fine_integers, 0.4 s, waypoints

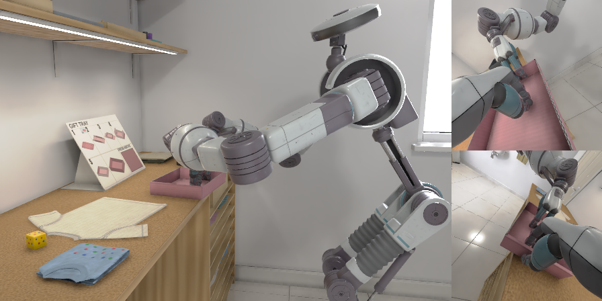R 646 -126 29, 0 6 -100, 17 98 6, 13, tips 22 50 152, 31 83 154, 6 83 154. L 668 26 22, -1 -15 -99, 4 99 -15, 0, tips 18 -57 150, 30 -64 154, 4 -61 153. Base. Camera 310 1510 428, 16 -97 -17, -99 -16 0
64648,-12607,2892,-2604,-31199,-987,1293,2243,4983,15150,3063,8285,15427,573,8347,15354,66796,2616,2191,-562,-31275,2432,0,1835,-5722,15011,3008,-6353,15415,413,-6126,15314,0,0,0

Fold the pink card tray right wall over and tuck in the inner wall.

64722,-12714,3186,-2589,-31213,-1129,0,2589,7599,13903,2976,6243,14722,673,7263,15057,66732,2640,1401,-629,-31283,2341,0,2545,-8350,13717,2855,-4124,14318,609,-5286,14909,3,-2,-1
